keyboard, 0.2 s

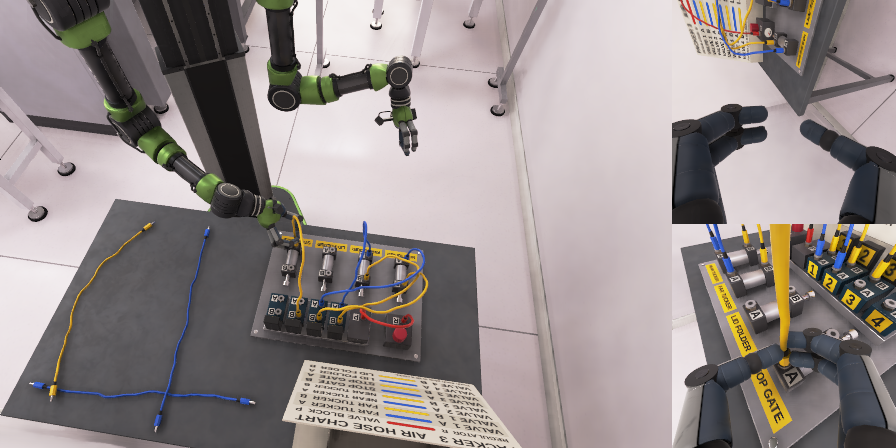R -89 994 526, 67 52 -53, -57 -8 -81, 0, tips 0 -9 127, 12 4 131, -12 12 131. L 241 874 766, 18 47 -86, 2 88 48, 31, tips 0 24 129, 12 -24 130, -12 -24 130. Base. Camera 1073, 2 86 51, 100 -2 0

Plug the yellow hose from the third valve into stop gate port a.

R> z23 thumb 0 -15 5 index 0 14 3 middle 0 13 3
